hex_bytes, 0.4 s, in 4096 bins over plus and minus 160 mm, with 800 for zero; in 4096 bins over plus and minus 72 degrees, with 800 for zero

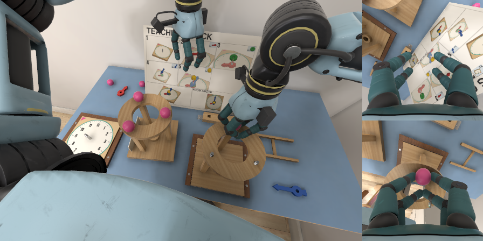R 144 316 168, 2 100 -8, 99 0 14, 21, tips 19 -18 130, 19 20 131, -19 5 126, -19 -5 126. L 18 268 386, 1 100 0, -42 0 91, 42, tips 19 29 131, 19 -29 131, -19 -29 131, -19 29 131. Head 21 58. Camera 517, 0 85 53, 100 0 0

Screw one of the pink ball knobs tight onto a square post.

8557567FB86C7F6D90F0D800800800800800800800800800800800800800800800800800800A0B800800800800800800800800800800800800800800
